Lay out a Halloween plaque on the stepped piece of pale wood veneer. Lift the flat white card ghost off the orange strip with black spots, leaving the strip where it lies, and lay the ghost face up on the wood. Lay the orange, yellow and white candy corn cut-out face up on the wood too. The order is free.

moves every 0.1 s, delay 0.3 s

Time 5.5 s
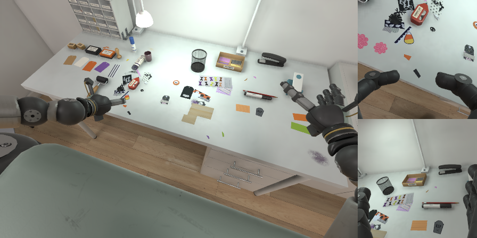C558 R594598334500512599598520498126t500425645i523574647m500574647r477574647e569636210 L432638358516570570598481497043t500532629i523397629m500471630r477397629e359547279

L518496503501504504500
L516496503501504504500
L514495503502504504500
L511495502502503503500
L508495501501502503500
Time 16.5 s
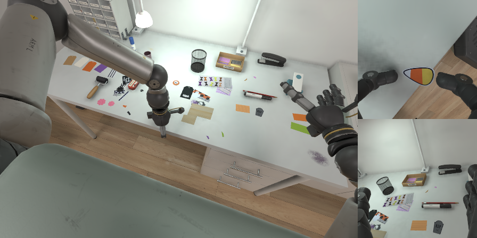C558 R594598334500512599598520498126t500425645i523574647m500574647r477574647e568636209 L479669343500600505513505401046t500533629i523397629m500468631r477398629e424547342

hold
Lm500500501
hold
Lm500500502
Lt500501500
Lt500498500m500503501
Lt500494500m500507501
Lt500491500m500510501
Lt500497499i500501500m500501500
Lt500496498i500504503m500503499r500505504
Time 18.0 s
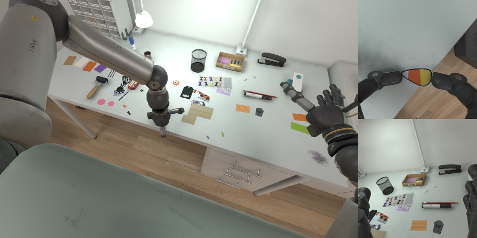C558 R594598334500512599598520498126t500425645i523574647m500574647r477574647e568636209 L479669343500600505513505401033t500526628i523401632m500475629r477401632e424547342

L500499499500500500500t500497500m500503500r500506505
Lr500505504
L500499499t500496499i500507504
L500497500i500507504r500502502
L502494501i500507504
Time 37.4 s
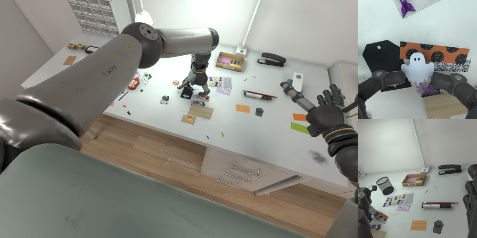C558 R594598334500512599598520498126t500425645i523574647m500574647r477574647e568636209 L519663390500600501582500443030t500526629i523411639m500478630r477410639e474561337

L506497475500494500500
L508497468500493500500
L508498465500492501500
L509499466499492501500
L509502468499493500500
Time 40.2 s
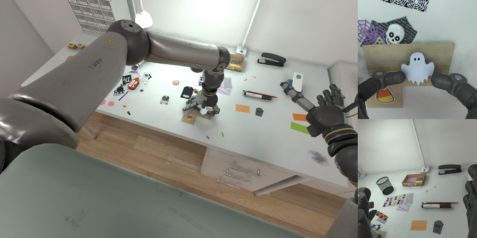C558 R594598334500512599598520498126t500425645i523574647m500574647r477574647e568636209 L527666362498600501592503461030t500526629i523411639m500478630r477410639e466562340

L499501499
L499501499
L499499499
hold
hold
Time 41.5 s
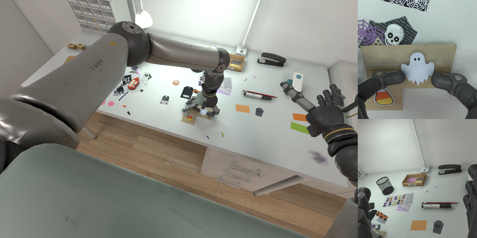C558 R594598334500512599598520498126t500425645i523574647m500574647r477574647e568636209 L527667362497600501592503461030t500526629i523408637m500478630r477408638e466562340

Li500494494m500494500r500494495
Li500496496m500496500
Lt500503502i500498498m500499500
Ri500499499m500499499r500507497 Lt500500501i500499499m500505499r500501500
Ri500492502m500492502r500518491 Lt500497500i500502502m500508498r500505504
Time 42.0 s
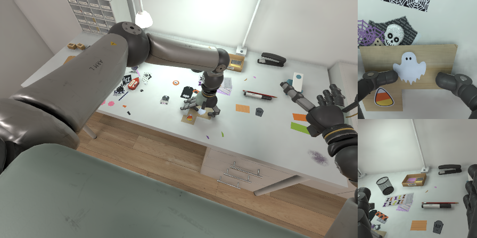C558 R594598334500512599598520498126t500425645i523574647m500574647r477574647e568636209 L527668362498600501592503461046t500532629i523400631m500468630r477399630e466562340

Ri500480505m500480505r500519490 Lt500497500i500505504r500508506
Ri500480505m500480505r500518489 Lt500500499i500496496m500498501r500497498
Ri500480504m500480504r500515489 Li500495496m500495502r500491492
Ri500480502m500480502r500511491 Li500494494m500493502r500491492
Ri500480501m500480501 Li500497497r500493494
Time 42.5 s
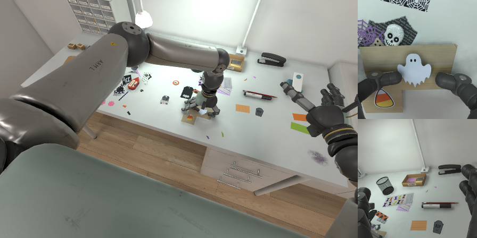C558 R594598334500512599598520498116t500425645i523558651m500558651r477593637e568636209 L526668362498600501592503461040t500531630i523404635m500474629r477407637e466562340

Ri500480499m500480499 Lm500497501r500497498
Ri500480498m500480498r500501499 Lr500497497
Ri500480497m500480497 Lr500498498
Ri500481496m500481496
Ri500481494m500481494 Lm500500501
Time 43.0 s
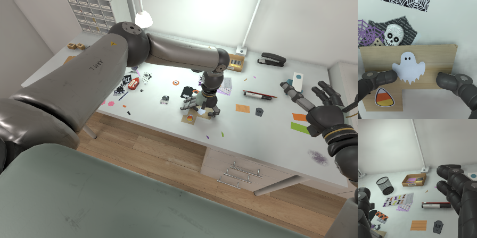C558 R594598334500512599598520498087t500424645i523529652m500529652r477603628e568636209 L527668362498600501592503461047t500533629i523398629m500467631r477399631e466562340

Ri500482493m500482493
Ri500482492m500482492
Ri500483491m500483491 Lm500501500
Ri500484490m500484490
R498498499i500487491m500487491
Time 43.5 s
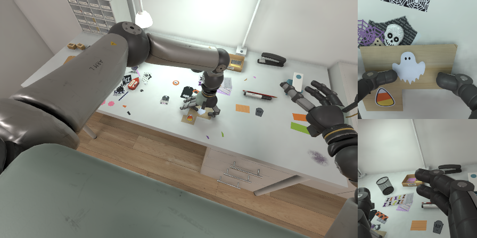C558 R594598334500512599598520498059t500424645i523501643m500501643r477604628e568636209 L526667362497600501592503461047t500533629i523398629m500468631r477397629e466562340

Ri500491492m500491492
Ri500495493m500495493
Ri500497494m500497494
Ri500497494m500497494 Lm500501499
R494503496499498499500i500498494m500498494
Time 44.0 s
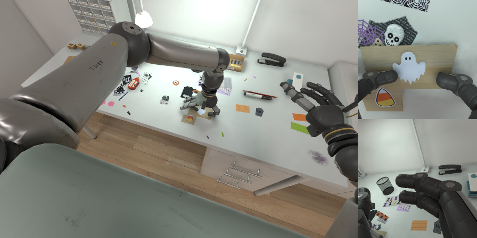C558 R593598334500512599598520498041t500424645i523483630m500483630r477604628e568636209 L526668362497600501592503461047t500533629i523398629m500468631r477397629e466562340

R485510492498495498500i500498494m500498494
R475517488498491497500i500498494m500498494 Lm500501500
R467522486497488496500i500498494m500498494
R461526486496486495500i500498494m500498494
R459527487496486494500i500499494m500499494
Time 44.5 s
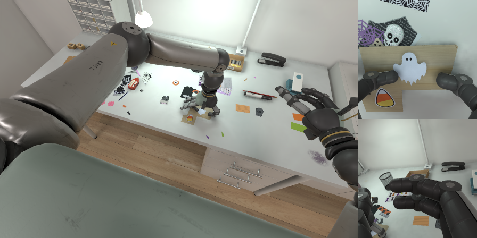C558 R589601332495514599598519502038t500424645i523480622m500480622r477604628e568636207 L526668362498600501592503461046t500533629i523398629m500469630r477397629e466562339

R459526489495486495500i500499494m500499494
R458526491495486495500i500500494m500500494
R457526493496486495500i500500494m500500494
R457526494496486495500i500500494m500500494
R457525496495486495500i500500494m500500494e502502508 Lm500499501
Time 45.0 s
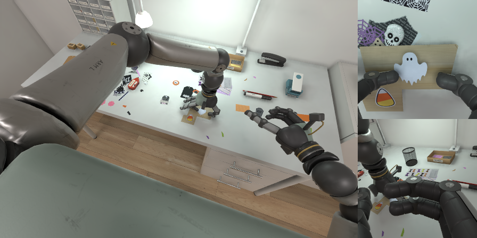C558 R566616325470524592595510528036t500424645i523477612m500477612r477604628e566634196 L527668362498600501592503461045t500533629i523398629m500470630r477397629e466562340

R458525499495486495500i500500494m500500494e502503513
R457525501496486495500i500501494m500501494e503503516
R457525502496486494500i500501494m500501494e503503519
R457525504495486494500i500501495m500501495e502504524
R457525506495486495500
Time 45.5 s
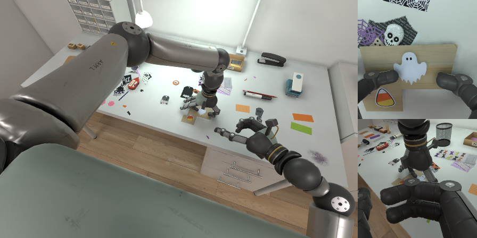C558 R542631323450534580586505551036t500424645i523478602m500478602r477604628e566634199 L527668362498600501592503461046t500533629i523398629m500469631r477397629e466562340

R458525509496488496500
R459525512497491497500
R459525516498494498500
R462525521
R469523526 Lm500500499
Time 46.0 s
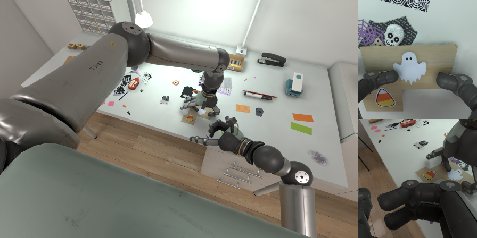C558 R519645327437544564572502569037t500424645i523478597m500478597r477604628e564637211 L527668362497600501592503461046t500533629i523398629m500469631r477397629e466562339

R479519528
R488514526
R495508521
R499503513
R501501505
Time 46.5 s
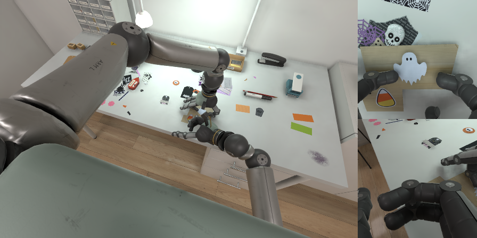C558 R505656340436545562570503571037t500424645i523478597m500478597r477604628e556637220 L527668362498600501592503461045t500533629i523398629m500469630r477397629e466562339

R501500500
Lm500500501
hold
hold
hold
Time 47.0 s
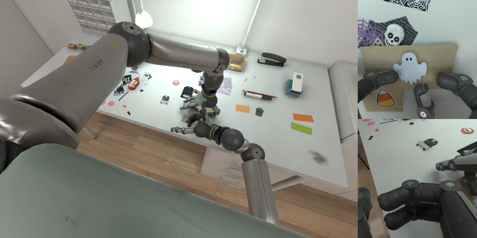C558 R504658345436545562570502571037t500424645i523478597m500478597r477604628e555637225 L527668362498600501592503461046t500533629i523398629m500469630r477397629e466562339

R501500499
hold
hold
hold
R499499500
R498500502
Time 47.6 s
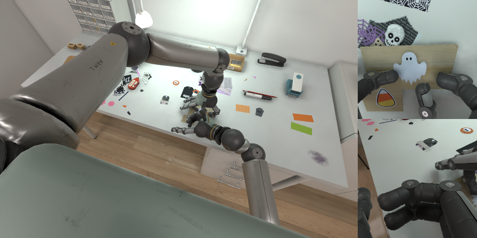C558 R505658345436545562570503571037t500424645i523478597m500478597r477604628e555637225 L527668362498600501592503461046t500533629i523398629m500469631r477397629e466562339

R497501504
R497501505
R497500505
R497500504
R498502503 Lm500499500
R499504501
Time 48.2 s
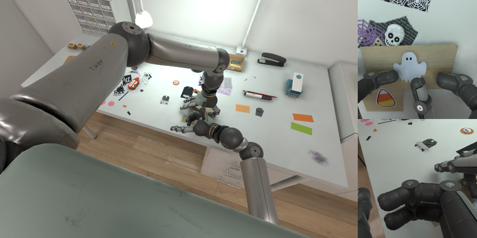C558 R504659347436545562570503571037t500424645i523478597m500478597r477604628e555637227 L527668362498600501592503461046t500533629i523398629m500469631r477397629e466562339

R500504499
R500504499
R500504499
R499504499
R499504499
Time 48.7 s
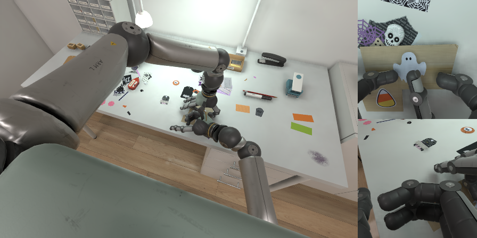C558 R503661348436545562570503571037t500424645i523478597m500478597r477604628e554637228 L527668362498600501592503461046t500533629i523398629m500469631r477397629e466562339

R500503499 Lm500501500
R500503499
R500499499r500502498
hold
hold
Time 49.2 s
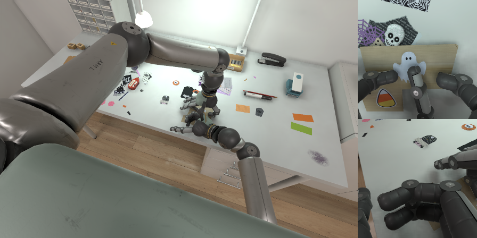C558 R503663348436545562570502571037t500424645i523478597m500478597r477604628e554637228 L527668362498600501592503461046t500533629i523398629m500469631r477397629e466562339

Rr500500499
hold
Rr500498501
hold
R499501499r500500501
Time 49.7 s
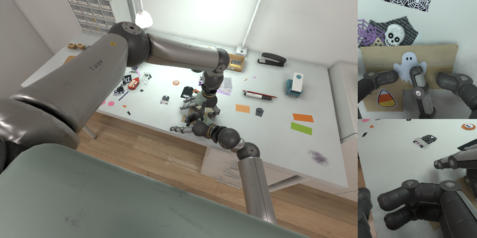C558 R503662348436545562570502571037t500424645i523478597m500478597r477605627e554637228 L527668362498600501592503461045t500533629i523398629m500469631r477397629e466562339

R499502499r500499502
R500502499r500496504
Rr500497503
Rr500497503
Rr500498502 Lm500500499
Rr500502497
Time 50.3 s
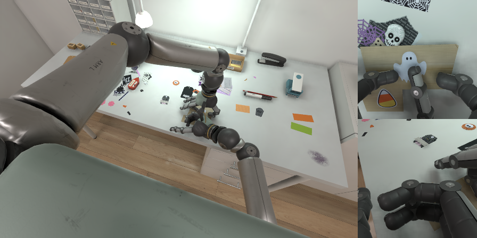C558 R503663348436545562570502571037t500424645i523478597m500478597r477603629e554637228 L527668362498600501592503461046t500533629i523398629m500469631r477397629e466562340

R500502499r500504496
R500503499r500504495
R500503499 L499499499
L498499500
R500502499r500503497 L496499501m500500501
L496499501
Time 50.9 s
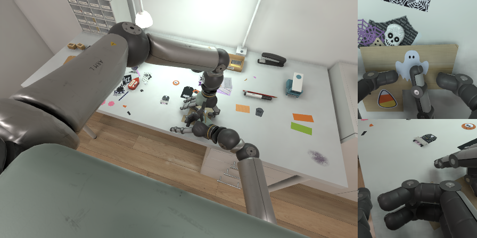C558 R503663348436545562570501571037t500424645i523478597m500478597r477606626e554637228 L527668362498600501592503461046t500533629i523398629m500469630r477397629e466562340

L496499501
Rr500500499 L496499501
Rr500499501 L497499501
Rr500499501
Rr500501499 L499499499
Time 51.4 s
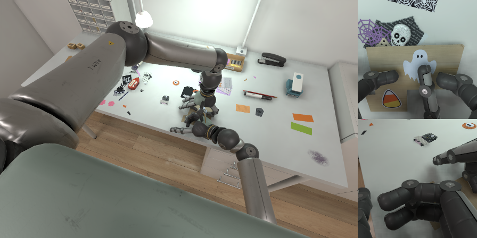C558 R503664348436545562570501571037t500424645i523478597m500478597r477609623e554637228 L525668363498600501592503461045t500533629i523398629m500469631r477397629e465562340

Rr500500499
hold
R500499500
R500496499r500501499
R500493498 L501498499
R499490496 L501496499
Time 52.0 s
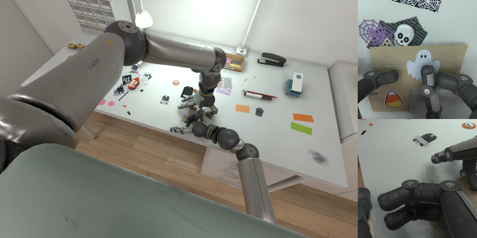C558 R503663348436545562570501571037t500424645i523478597m500478597r477607624e554637228 L524668363498600501592503461046t500533629i523398629m500469631r477397629e464562340

R499487488r500502498 L501492498
R499485477500500500500r500499501 L500486498
R504483470r500498502 L499480499
R513479466r500497503 L498475500
R522476468 L499472500
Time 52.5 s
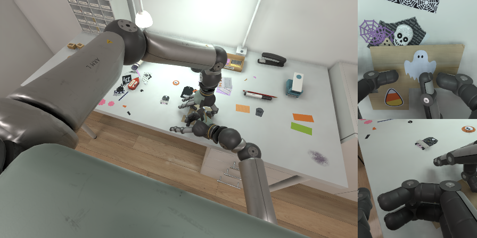C558 R503659344436545562570502571037t500424645i523478597m500478597r477607625e554637223 L525665362498600501592503461046t500533629i523398629m500469631r477397629e464560340

R528474474 L500473499e499479501
R523479484 L500480499e502479501
R511490494 L499490499
hold
R499500500
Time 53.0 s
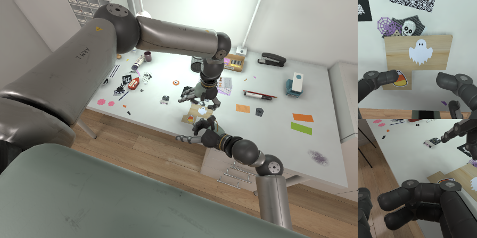C558 R512648330436546562571502571037t500424645i523478597m500478597r477604628e560637213 L524653363498600501592502461046t500533629i523398629m500469631r477397629e462553342

hold
hold
hold
L501500499
hold
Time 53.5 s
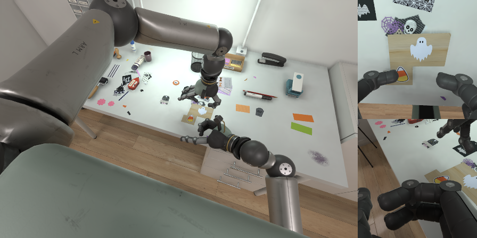C558 R514646328436545562571502571037t500424645i523478597m500478597r477604628e562637213 L524651363498600501592503461046t500533629i523398629m500469631r477397629e462550342

hold
R502498499t500502501i500501505m500501505r500495504 L498497499501500500500t500499500m500501500
R513491495499505499500t500514501i500544546m500544546r500456519 L494486498505500498500t500503502m500497502
R526483492499510499500t500511500i500577550m500577550r500460518 L488475499511499495500t500506507m500494507
R535479491498513499500t500505499i500576537m500576537r500473511 L478471500514499494500t500510512m500490511
R540479492498514498500t500497498i500553509m500553509r500495502 L470473500515499494500t500509513m500493512
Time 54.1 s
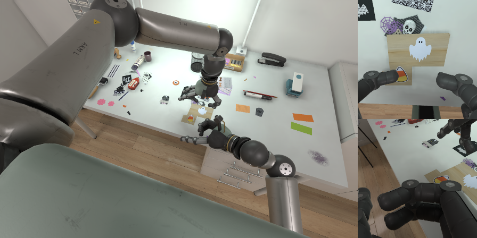C558 R515645328437546563571503570036t500425645i523479601m500479601r477601631e563637212 L524650362498600502592503461045t500532629i523398629m500469631r477397629e459548342

R544480495497515498500t500496499i500528498m500528498 L465477501516499493500t500510510m500490509
R545482498497515498500i500516498m500516498 L462481502516499493500t500510505m500489505
R546484500498515498500e514497501 L460485502516499493500t500511502m500488502
R546485501498515498500e514497503 L461487502516499493500t500511500m500488500
R546486502498515498500 L459489502516499494500t500509500m500492500
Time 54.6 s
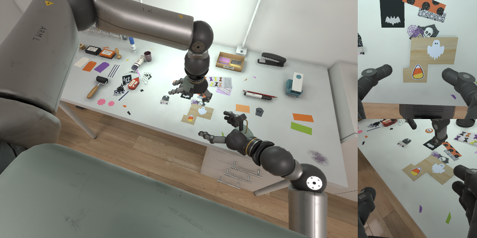C558 R537635325456550574587503550112t500431645i523562647m500562647r477568646e571635207 L510637364509595530593502463072t500546644i523398629m500455645r477397629e433540343

R544487503498515498500 L461490502515499494500
R544488505498514498500 L462492501515499494500
R540490505498513498500 L465493501514499494500
R531493504498510499500 L472495501511499495500
R522494502498508499500 L479496501508500497500
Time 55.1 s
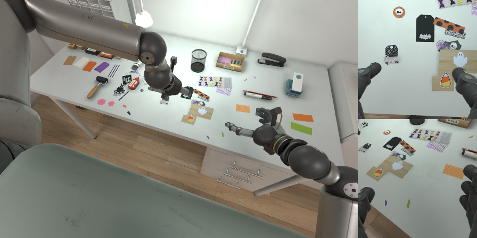C558 R560629326477554581596501527120t500430645i523568647m500568647r477568646e578633208 L491630366519582554594501465098t500558645i523398629m500442647r477397629e410541337

R513497501 L489498500505500498500
R504499500500501500500
hold
hold
hold
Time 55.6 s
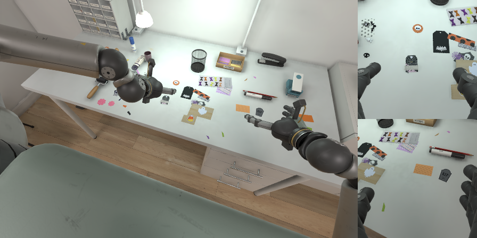C558 R576625329492558581599500510120t500430645i523568647m500568647r477568646e587631212 L478628368524569568594500467099t500559645i523398629m500442647r477397629e389547325

hold
hold
hold
hold
hold
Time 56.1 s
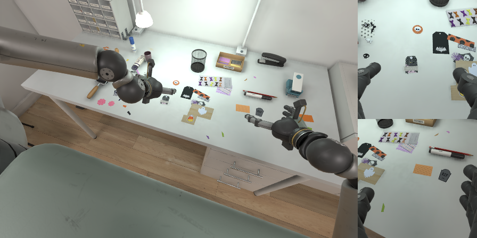C558 R575625329492557581599500510120t500430645i523568647m500568647r477568646e586631212 L478628368524569568594500467099t500559645i523398629m500442647r477397629e389547325

hold
hold
hold
hold
hold
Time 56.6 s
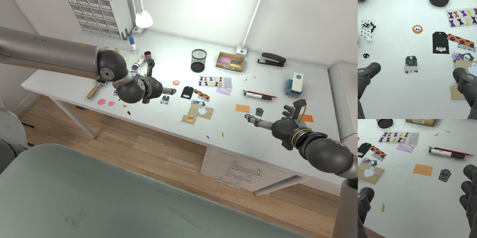C558 R575625329492557581599500510120t500430645i523568647m500568647r477568646e586631212 L478628368524569568594500467099t500559645i523398629m500442647r477397629e389547325

done
